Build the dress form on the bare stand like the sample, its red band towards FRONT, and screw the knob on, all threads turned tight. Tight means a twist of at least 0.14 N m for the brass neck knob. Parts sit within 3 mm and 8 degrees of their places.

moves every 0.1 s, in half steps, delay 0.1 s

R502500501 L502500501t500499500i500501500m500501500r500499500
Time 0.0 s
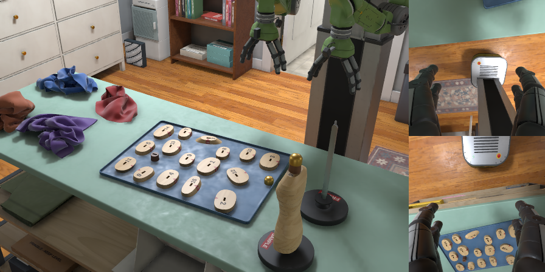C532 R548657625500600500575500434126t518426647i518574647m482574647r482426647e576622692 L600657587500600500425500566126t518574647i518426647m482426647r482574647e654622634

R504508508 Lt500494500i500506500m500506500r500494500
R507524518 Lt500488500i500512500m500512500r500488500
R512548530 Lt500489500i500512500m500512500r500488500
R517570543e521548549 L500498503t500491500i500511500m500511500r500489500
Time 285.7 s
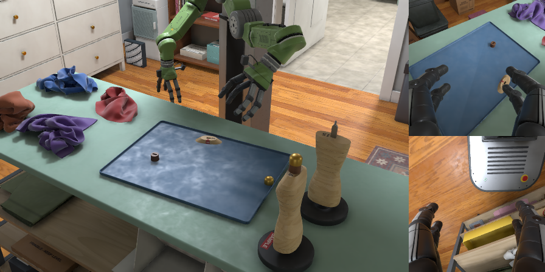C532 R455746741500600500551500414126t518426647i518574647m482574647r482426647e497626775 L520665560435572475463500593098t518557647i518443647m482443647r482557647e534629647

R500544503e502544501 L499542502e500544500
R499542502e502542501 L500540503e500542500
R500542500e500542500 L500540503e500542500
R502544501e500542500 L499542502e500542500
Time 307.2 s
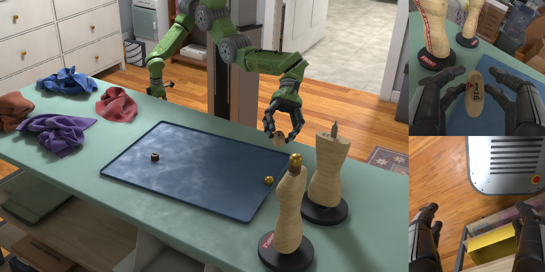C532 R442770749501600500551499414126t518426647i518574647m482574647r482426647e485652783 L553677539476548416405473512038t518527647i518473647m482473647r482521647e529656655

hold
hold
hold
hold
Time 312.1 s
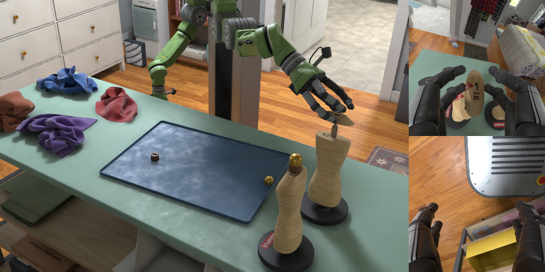C532 R443779748500600500551500414126t518426647i518574647m482574647r482426647e485662782 L579635497562548438443472422038t518527647i518473647m482473647r482521647e526625609

hold
L500498503502500501500
L502500504502500504500
L502502504502500504500
L500504503
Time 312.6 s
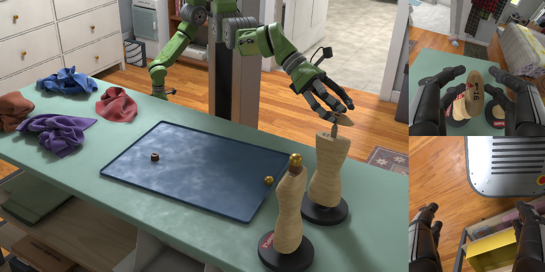C532 R443779748500600500551500414126t518426647i518574647m482574647r482426647e485662782 L580635497561550438444472422038t518527647i518473647m482473647r482521647e527624609

hold
L499502502
hold
L500500503
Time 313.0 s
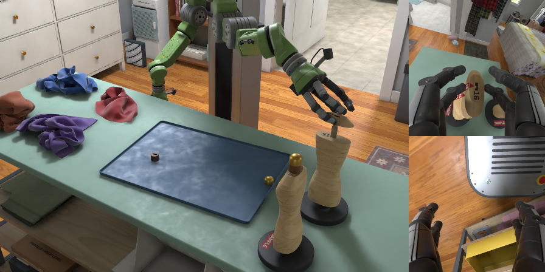C532 R443779748500600500551500414126t518426647i518574647m482574647r482426647e485662782 L580636497561550438444472422038t518527647i518473647m482473647r482521647e527624609

hold
hold
L500502503
L500506503
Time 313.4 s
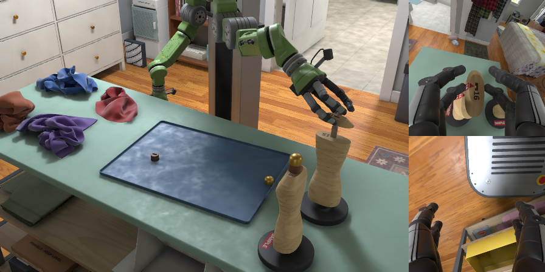C532 R443779748500600500551500414126t518426647i518574647m482574647r482426647e485662782 L580636497561550438444472422038t518527647i518473647m482473647r482521647e527624609

L500510503
L500514503
L500516503
L500516503
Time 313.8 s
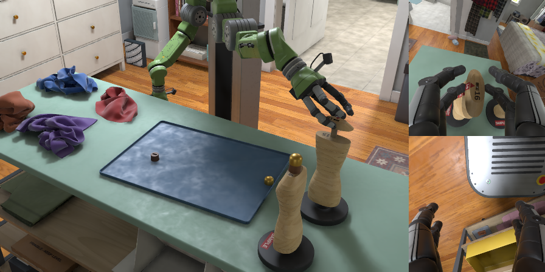C532 R443779748500600500551500414126t518426647i518574647m482574647r482426647e485662782 L580639496561550438444472422038t518527647i518473647m482477647r482521647e527625609

L501524506m500496500r500497499
L502530504r500496499
L504522505r500494499
Lr500498499
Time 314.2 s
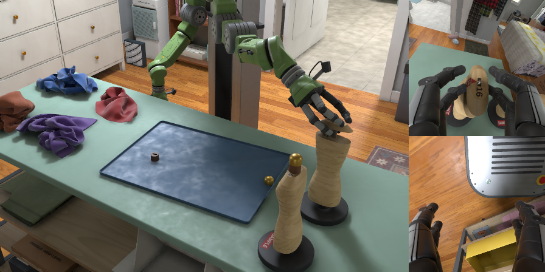C532 R443779748500600500551500414126t518426647i518574647m482574647r482426647e485662782 L580645496561550439444472422038t518527647i518473647m482475646r482519646e527628609

Lr500501500
Lr500503500
Lt500499500r500509501
L499498502501500498500t500502500i500498500m500497501r500513501
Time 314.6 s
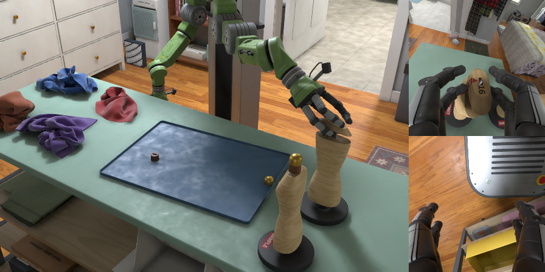C532 R443779748500600500551500414126t518426647i518574647m482574647r482426647e485662782 L580645497561550438444472422038t518527647i518473647m482474646r482519646e527629610

L499498502505500496500m500497500r500509500
L499498502506500495500r500504500
L499498502508500493500
L499498502509500495500
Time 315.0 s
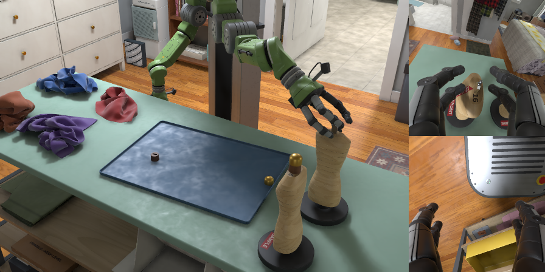C532 R443779748500600500551500414126t518426647i518574647m482574647r482426647e485662782 L580645497562551440443477421042t518529647i518471647m482472646r482529647e527628609

L499496502509500495500
L499498502506500495500
L497496500506500495500
L497498500509500495500
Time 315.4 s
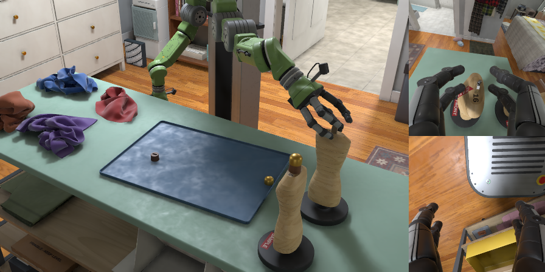C532 R443779748500600500551500414126t518426647i518574647m482574647r482426647e485662782 L580645496564551443442484420042t518529647i518471647m482471646r482529647e526626607

L499498502508500493500
L499496502506500495500
L499496502506500495500
L499496502506500495500
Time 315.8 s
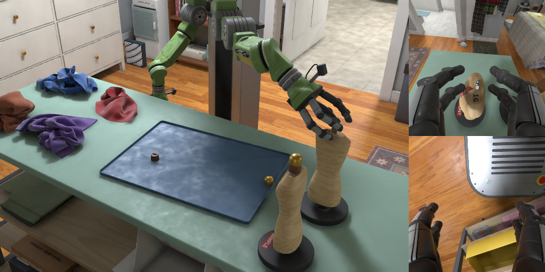C532 R443779748500600500551500414126t518426647i518574647m482574647r482426647e485662782 L579644496567552447442492419042t518529647i518471647m482471646r482529647e525623605

L499498502509500495500
L499498502506500495500e497494490
L499498502505500496500e497504490
L499498502504500498500e498502493
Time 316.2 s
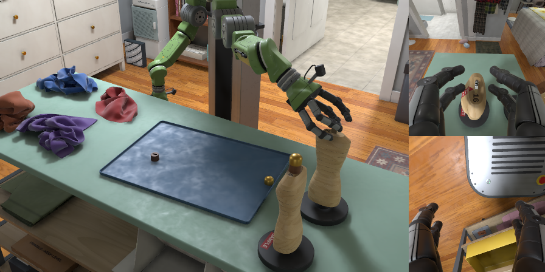C532 R443779748500600500551500414126t518426647i518574647m482574647r482426647e485662782 L579645496569552450442498419042t518529647i518471647m482471646r482529647e525621603

L499496502501500498500e499500494
L500498503
hold
hold
L485492513
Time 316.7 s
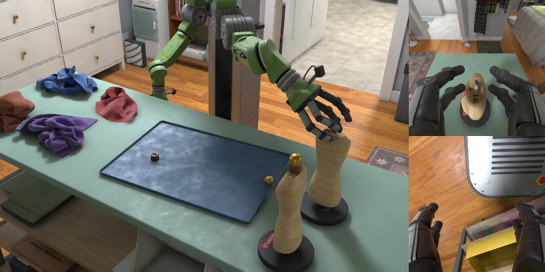C532 R443779748500600500551500414126t518426647i518574647m482574647r482426647e486662783 L579645496569552450442500419042t518529647i518471647m482471646r482529647e524622603

L468484526
L447474540500502500500
L429470549500504500500
L420482552500510500500
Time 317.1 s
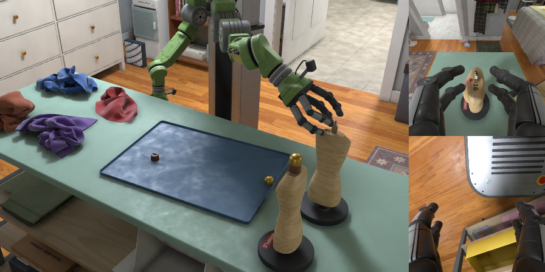C532 R443779748500600500551500414126t518426647i518574647m482574647r482426647e486662783 L572642500569552450441500419042t518529647i518471647m482471646r482529647e521627607

L418498551500516500500
L417510549500520500500
L417514549501522498500
L418518548501522498500
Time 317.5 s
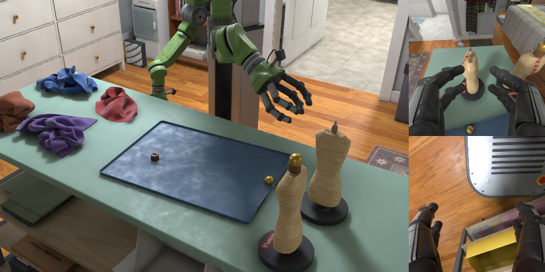C532 R443779748500600500551500414126t518426647i518574647m482574647r482426647e486662783 L554641511562552441432499427042t518529647i518471647m482471646r482529647e514638619

L418520548500520500500
L418522548500520500500
L416526547502520501500
L419528546502520501500
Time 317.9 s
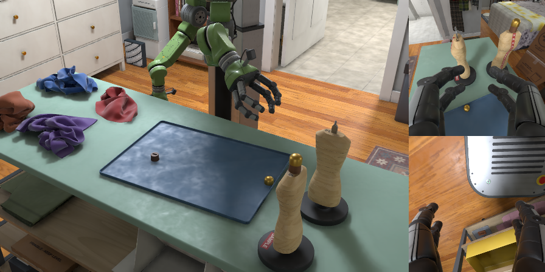C532 R443779748500600500551500414126t518426647i518574647m482574647r482426647e486662783 L536645521553551432421500439042t518529647i518471647m482471646r482529647e509648632

L419528546500522500500
L419530546500522500500
L419532546500520500500
L420532545500520500500
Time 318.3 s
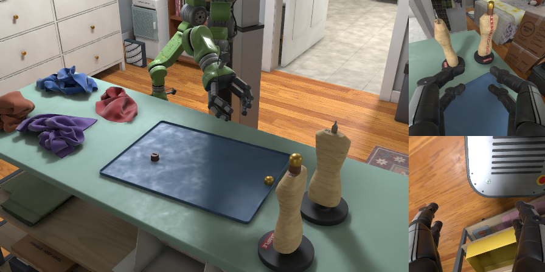C532 R443779748500600500551500414126t518426647i518574647m482574647r482426647e486662783 L518652530541551425412500452042t518529647i518471647m482471646r482529647e506655645

L419536543500520500500
L418538538500520500500
L420536529502520501500
L436530527502516501500
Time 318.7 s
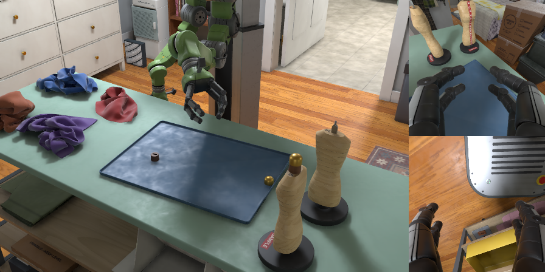C532 R443779748500600500551500414126t518426647i518574647m482574647r482426647e486662783 L500659539530551419406500466042t518529647i518471647m482471646r482529647e505661656

L456522527500512500500
L476514524500508500500
L490508520500506500500
hold
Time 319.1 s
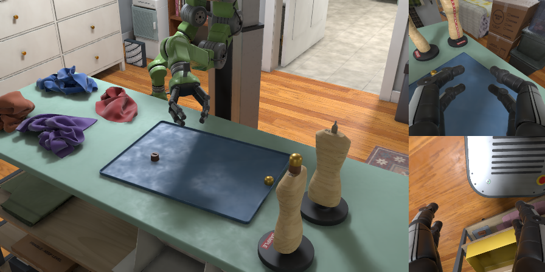C532 R443779748500600500551500414126t518426647i518574647m482574647r482426647e486662783 L489665545522551417403500475042t518529647i518471647m482471646r482529647e505663661

hold
hold
hold
hold
hold
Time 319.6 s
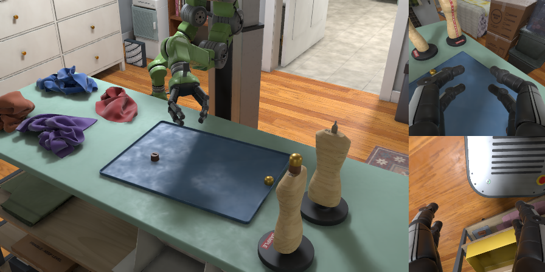C532 R443779748500600500551500414126t518426647i518574647m482574647r482426647e486662783 L489665546521551417403500476042t518529647i518471647m482471646r482529647e505663662

L502500501
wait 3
B499503500
B495511500
B489523499
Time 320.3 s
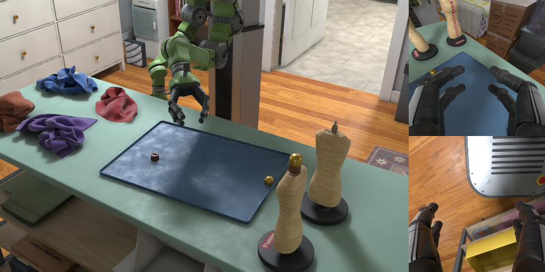C532 R444779747500600500551500414126t518426647i518574647m482574647r482426647e486662782 L489665546521551416403501476042t518529647i518471647m482471646r482529647e506663662

B483535499
B479545499
B476551499
B474555498
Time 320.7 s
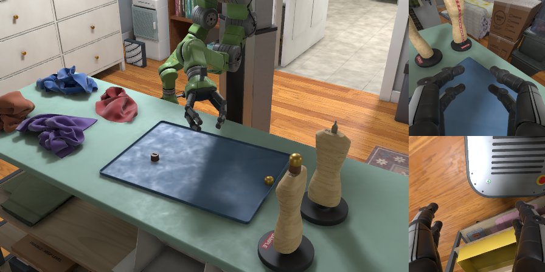C532 R459779737500600500551500414126t518426647i518574647m482574647r482426647e499662774 L504665535521551416403500476042t518529647i518471647m482471646r482529647e519663653

B474555498
B475554499
B477549499
B480541499
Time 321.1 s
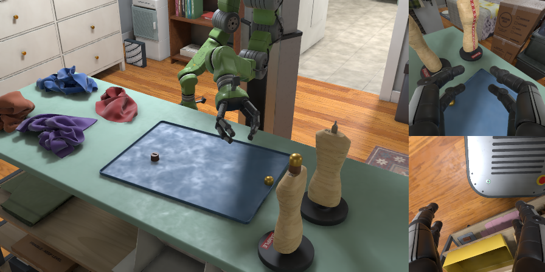C532 R481779723500600500551500414126t518426647i518574647m482574647r482426647e521662759 L525665520520551416403500477042t518529647i518471647m482471646r482529647e540663638

B485532499
B490521499
B496509499
hold
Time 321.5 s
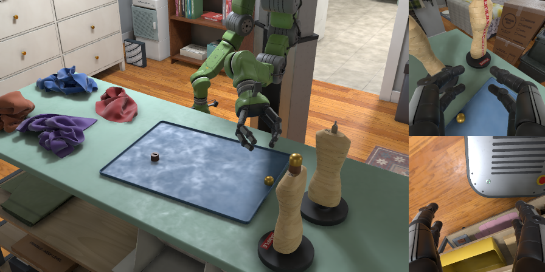C532 R493779715500600500550500414126t518426647i518574647m482574647r482426647e535662750 L537666512520551416403500477042t518529647i518471647m482471646r482529647e553663630

hold
hold
hold
hold
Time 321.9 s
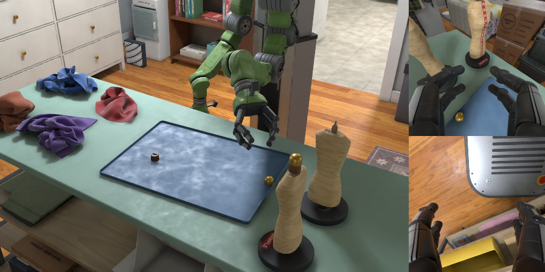C532 R492779715500600500550500414126t518426647i518574647m482574647r482426647e535662750 L535665513520551416403501477042t518529647i518471647m482471646r482529647e554663629

hold
hold
hold
L481498498500504500500t500497500i500503500m500502500r500498500
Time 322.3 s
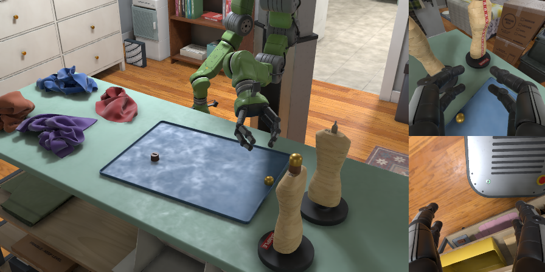C532 R492779715500600500550500414126t518426647i518574647m482574647r482426647e535662750 L536665513520551416403500477042t518529647i518471647m482471646r482529647e554663629

L461502495500508500500t500497499i500504499m500504499r500496499
L436506504500512500500t500491498i500513497m500512498r500487497
L415508515499518502500t500498500i500503500m500502500r500497500
L406510521499520502500t500501501i500498501m500498501r500502501
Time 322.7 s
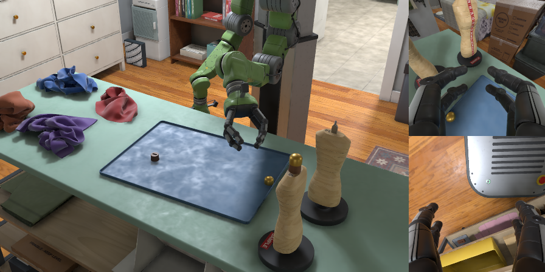C532 R492779715500600500550500414126t518426647i518574647m482574647r482426647e535662750 L525666513514551415401500484028t518523646i518479645m482478645r482522645e552663628

L406512521500520500500
L408516528500520500500
L412520536500520500500r500501500
L414522540500520500500
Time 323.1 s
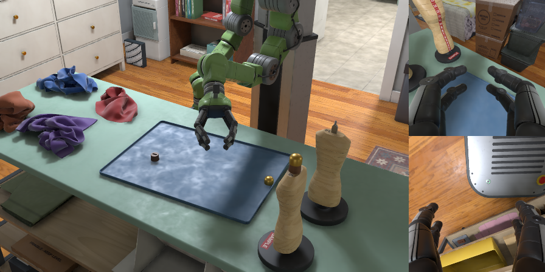C532 R492779715500600500550500414126t518426647i518574647m482574647r482426647e535662750 L504670518501551414400501499035t518525647i518475647m482474646r482526647e548664629

L414522542499522502500
L419524549499522502500
L423526554502522501500
L427528555502520501500
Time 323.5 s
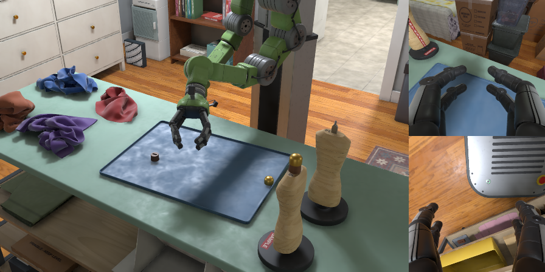C532 R492779715500600500550500414126t518426647i518574647m482574647r482426647e535662750 L485675528488550414401500514035t518526647i518475647m482474646r482526647e547666631

L429532553499520502500
L434534560499522502500
L440536568500522500500
L451538573500522500500
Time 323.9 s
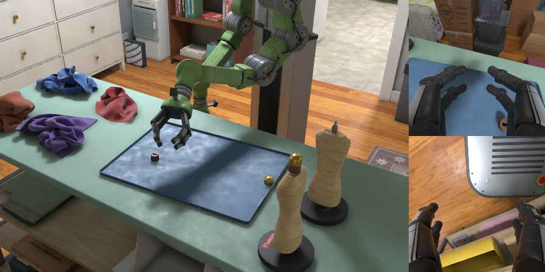C532 R492779715500600500550500414126t518426647i518574647m482574647r482426647e535662750 L469682541475550417404500529035t518526647i518475647m482474646r482526647e546668635

L458540571500522500500
L464538556500520500500
L470532535500514503500
L481528518502508501500
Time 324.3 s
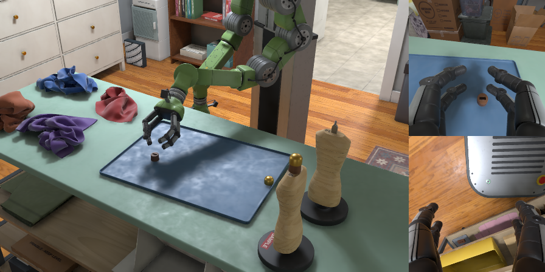C532 R492779715500600500550500414126t518426647i518574647m482574647r482426647e535662750 L459691555463550422410501543035t518526647i518475647m482474646r482526647e550670639

L492520507
hold
L500502500
hold
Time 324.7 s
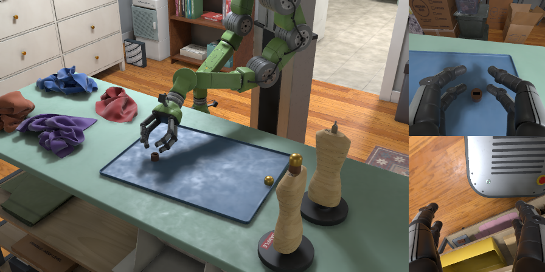C532 R492779715500600500550500414126t518426647i518574647m482574647r482426647e535662750 L457695556461550423411500545035t518526647i518475647m482474646r482526647e550672640

hold
L502512501
L500524500499502502500
L500528500
L502526501
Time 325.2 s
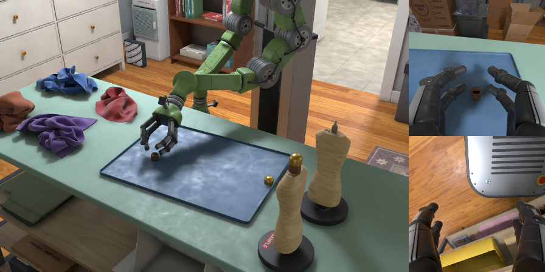C532 R492779715500600500550500414126t518426647i518574647m482574647r482426647e535662750 L457697556461550423411500545035t518526647i518475647m482474646r482526647e550672640

L502520501
L500514500
L502510501
L502506501
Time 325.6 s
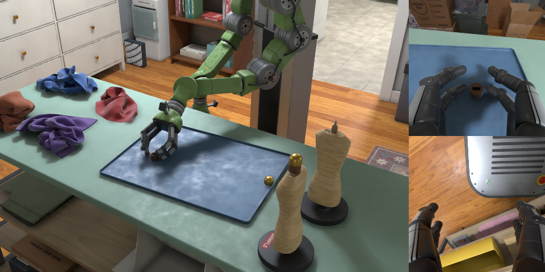C532 R492779715500600500550500414126t518426647i518574647m482574647r482426647e535662750 L457702556460550423411500546035t518526647i518475647m482474646r482526647e551673640

hold
hold
hold
Lm500504501r500496501
Lm500510497r500490497
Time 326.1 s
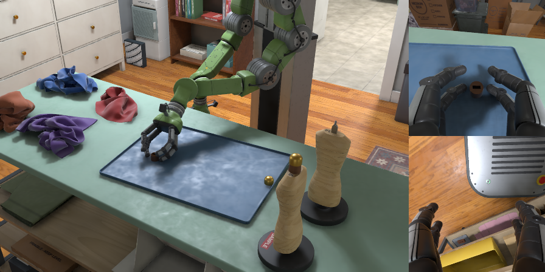C532 R492779715500600500550500414126t518426647i518574647m482574647r482426647e535662750 L457703556460550423411500546035t518526647i518475647m482474647r482526647e551674640

Lm500510497r500490497
Lm500510497r500490497
Lm500510497r500490497
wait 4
L500480500
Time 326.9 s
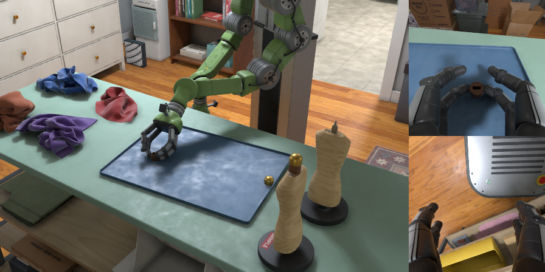C532 R492779715500600500550500414126t518426647i518574647m482574647r482426647e535662750 L457703556460550423411500546035t518526647i518475647m482481645r482519645e551674640

L502458494
L506440472
L509432446500502500500
L511432427
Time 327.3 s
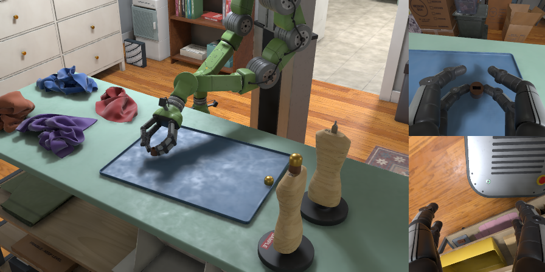C532 R492779715500600500550500414126t518426647i518574647m482574647r482426647e535662750 L458695554460550423411500546035t518526647i518475647m482481645r482519645e550672639

L517440422500502500500
L537442430500502500500
L555442442500502500500
L563444445500502500500
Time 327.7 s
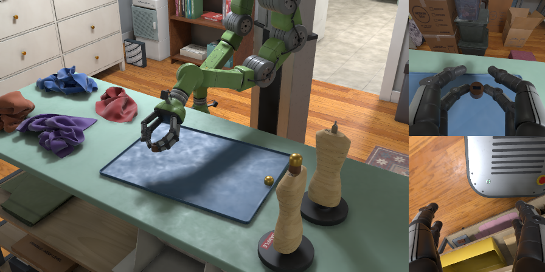C532 R492779715500600500550500414126t518426647i518574647m482574647r482426647e535662750 L462682538459550424412500548035t518526647i518474647m482481645r482519645e546668633

L562444442500502500500
L565446442500502500500
L569448447498502499500
L576448460498502499500
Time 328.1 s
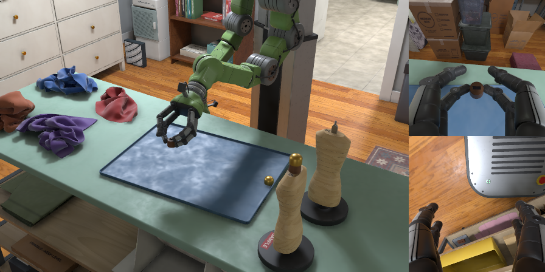C532 R492779715500600500550500414126t518426647i518574647m482574647r482426647e535662750 L476670525457550425413500549035t518526647i518474647m482481645r482519645e548664629

L584450473500502500500
L587452479500502500500
L587452482500502500500
L588452477500502500500
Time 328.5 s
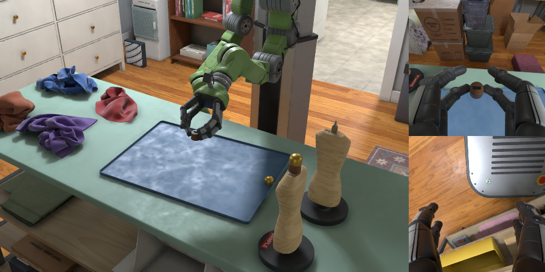C532 R492779715500600500550500414126t518426647i518574647m482574647r482426647e535662750 L493659518456550426414500551035t518526647i518474647m482481645r482519645e552661627

L586454473500502500500
L584456466500502500500
L585456462500504500500
L585458462
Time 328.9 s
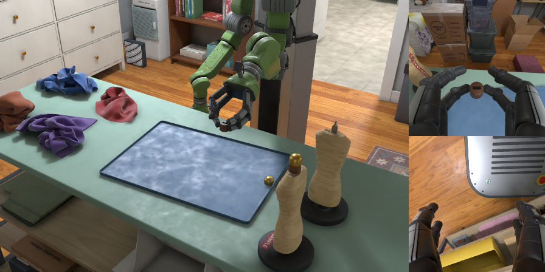C532 R492779715500600500550500414126t518426647i518574647m482574647r482426647e535662750 L513649512454550426415500553035t518526647i518474647m482481645r482519645e556657622

L587460466500502500500
L587462469501502498500
L590462471501502498500
L592466475500502500500
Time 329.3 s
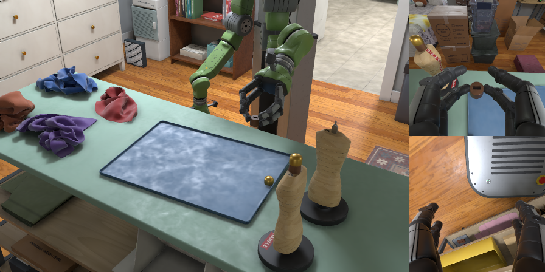C532 R492779715500600500550500414126t518426647i518574647m482574647r482426647e535662750 L532640504452550428417500555035t518526647i518474647m482481645r482519645e562651613

L594468476498502499500
L594472479498502499500
L596474483500502500500
L598478487500502500500
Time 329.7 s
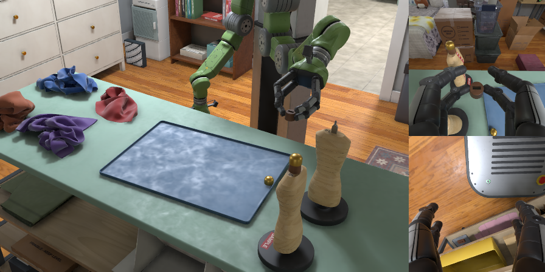C532 R492779715500600500550500414126t518426647i518574647m482574647r482426647e535662750 L552634498451550429418500557035t518526647i518474647m482481645r482519645e570644605

L595482492500502500500
L578488494500502500500
L558498497
L533508500498500499500
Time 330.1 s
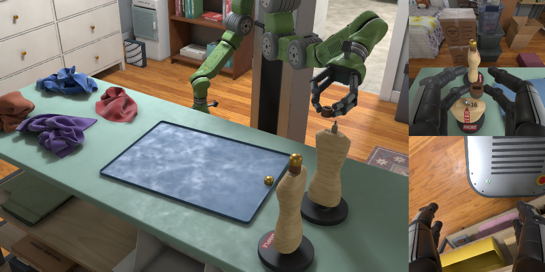C532 R492779715500600500550500414126t518426647i518574647m482574647r482426647e535662750 L572630495449550430419500559035t518526647i518474647m482481645r482519645e580638600

L514514501
L503508502
hold
L499498502500500500500
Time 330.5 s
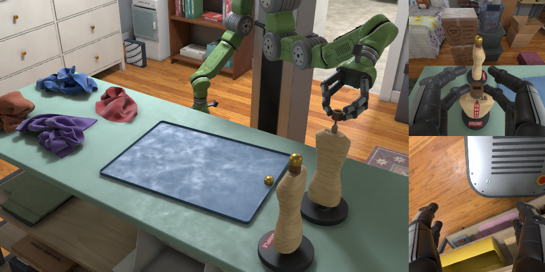C532 R492779715500600500550500414126t518426647i518574647m482574647r482426647e535662750 L577632495449550430419500559035t518526647i518474647m482481645r482519645e582639600

hold
L499500502
hold
L496500502500502500500
L496502502
